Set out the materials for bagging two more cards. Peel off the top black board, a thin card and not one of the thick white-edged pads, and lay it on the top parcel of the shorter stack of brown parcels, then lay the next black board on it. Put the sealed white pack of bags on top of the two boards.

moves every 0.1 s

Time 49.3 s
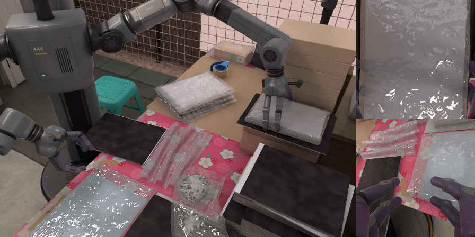C538 R408697433562577515480534408059t522460676i522539676m478539675r478461676e288701468 L597680478525596487451501413151t522603664i522391662m478386660r478606663e503589553

Lt500503498i500497499m500498499r500502499
Lt500504497i500496499m500499500r500503499
Lt500508493i500497498r500508496
Lt500508493i500497498r500509496
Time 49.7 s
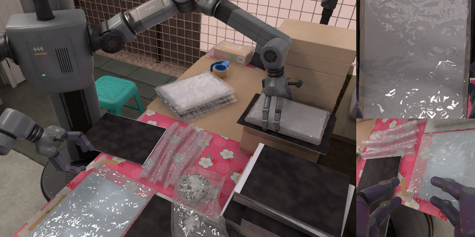C538 R408697433562577515480535408059t522460676i522539676m478539675r478461676e288701468 L597680478524596487451500413151t522609659i522386661m478383658r478612660e503589553

Lt500506495i500498498m500501500
Lt500503498r500502499
hold
L500496500t500501500
L500486500m500499499
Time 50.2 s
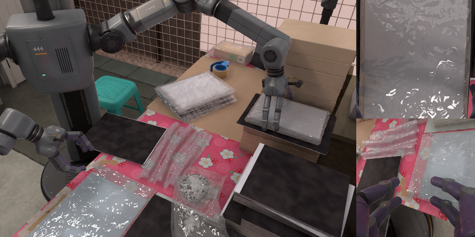C538 R408697433562577515480534408059t522460676i522539676m478539675r478461676e288701468 L597680478524596487451500413151t522614656i522385659m478386659r478616659e503589554

L499476500i500499500m500498499
L498469500
L491467501499500498500e487479506
L480469504497500494500e477468519
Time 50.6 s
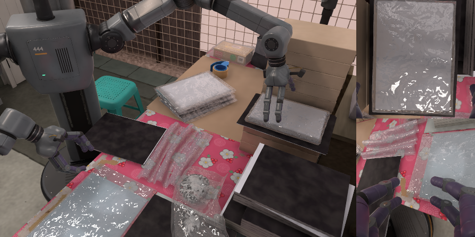C538 R408697433562577515480535408059t522460676i522539676m478539675r478461676e288701468 L595668478525596486451500413151t522614656i522384659m478384658r478616659e499583555

L469473508495500490500e468463532
L462476511493500488500e461464537
L458479512493500488500
L458481512493500488500e458478539
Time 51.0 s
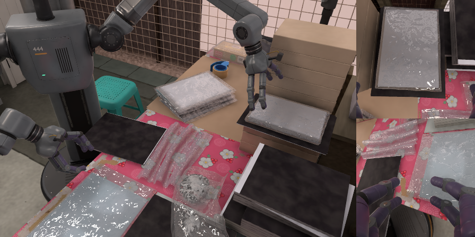C538 R408697433562577515480535408059t522460676i522539676m478539675r478461676e288701468 L580657482542588477451501413151t522614656i522384659m478383658r478616659e482567570

L461483510493500489500e466491541
L470488507495500492500e476499533
L482492504497501496500e486502520
L493497501e495502509
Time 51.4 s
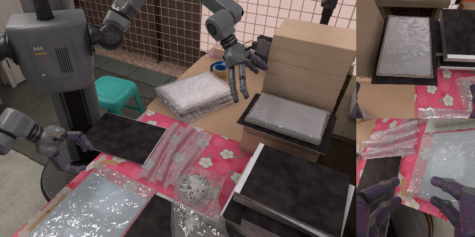C538 R408697433562577515480535408059t522460676i522539676m478539675r478461676e288701468 L567650485554579469451500413151t522614656i522384659m478383658r478616659e470564584

L499500500500500500500e500502502
hold
hold
hold
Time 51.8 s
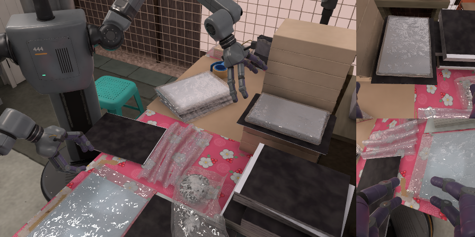C538 R408697433562577515480535408059t522460676i522539676m478539675r478461676e288701468 L567651485554579469451500413151t522614656i522384659m478383658r478616659e470565585

hold
hold
hold
hold
